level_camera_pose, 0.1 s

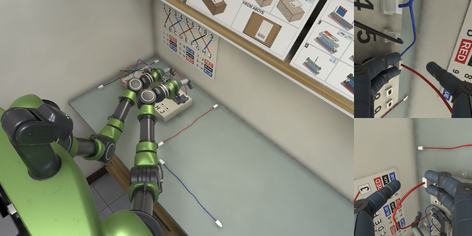R 44 1014 1024, 59 65 49, -49 76 -42, 37, tips 0 -28 146, 12 26 147, -12 26 146. L -37 1121 1227, 58 62 53, 45 -79 42, 39, tips 0 29 146, 12 -27 147, -12 -26 147. Base. Camera 1218, 0 76 65, 100 0 0
R511754506559565549451576458037t500500500i500500500m500500500 L491780557558562553545421542039t500500500i500500500m500500500 B500500500

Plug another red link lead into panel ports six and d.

L491782557558562553545421542040i500499500m500498500
